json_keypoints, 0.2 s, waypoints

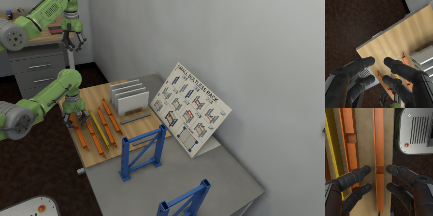R 418 133 65, 0 0 -100, -100 0 0, 25, tips 18 -21 146, 18 20 146, -18 21 146, -18 -21 146. L 517 414 300, 0 0 -100, 84 -55 0, 14, tips 18 15 147, 18 -15 147, -18 -14 147, -18 15 146. Base. Camera 281 -673 872, 47 60 -65, 85 -52 13
{"right": {"points": [417.7, 132.3, 184.6, 440.2, 132.6, 64.6, 395.0, 132.4, 64.6], "thumb": [18.4, -20.8, 146.2], "index": [18.4, 20.5, 146.2], "middle": [-18.4, 21.2, 146.3], "ring": [-18.4, -21.2, 146.2]}, "left": {"points": [516.8, 414.9, 419.8, 531.2, 405.2, 299.9, 502.6, 423.8, 299.8], "thumb": [18.4, 15.4, 146.9], "index": [18.4, -14.8, 146.9], "middle": [-18.4, -14.4, 146.6], "ring": [-18.4, 14.7, 146.4]}, "base": [0.0, 0.0, 0.000]}

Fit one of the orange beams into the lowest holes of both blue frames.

{"right": {"points": [418.9, 131.0, 184.8, 441.7, 131.3, 64.8, 395.9, 131.2, 64.8], "thumb": [18.4, -20.3, 145.7], "index": [18.4, 21.4, 146.2], "middle": [-18.4, 21.3, 146.2], "ring": [-18.4, -21.3, 146.3]}, "left": {"points": [516.9, 414.9, 419.9, 531.3, 405.2, 299.9, 502.6, 423.9, 299.8], "thumb": [18.4, 15.3, 146.9], "index": [18.4, -14.6, 146.5], "middle": [-18.4, -14.6, 146.3], "ring": [-18.4, 14.4, 146.4]}, "base": [-0.1, -0.1, 0.000]}
